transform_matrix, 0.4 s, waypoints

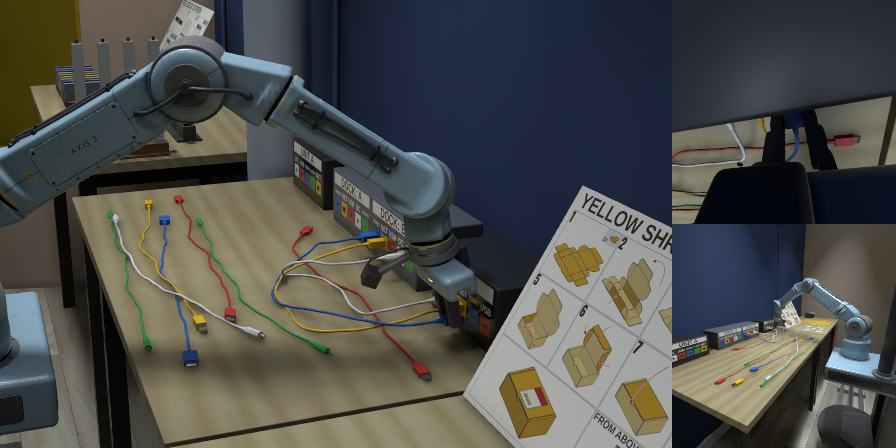R 709 -217 48, 25 0 -97, 0 -100 0, 19. Base. Camera 127 -1364 608, 32 89 -32, 94 -34 0
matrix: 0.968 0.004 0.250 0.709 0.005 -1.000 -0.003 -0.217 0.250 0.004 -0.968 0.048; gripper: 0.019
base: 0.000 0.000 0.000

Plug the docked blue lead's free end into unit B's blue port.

matrix: 0.968 0.003 0.249 0.718 0.004 -1.000 -0.003 -0.218 0.249 0.004 -0.968 0.049; gripper: 0.000
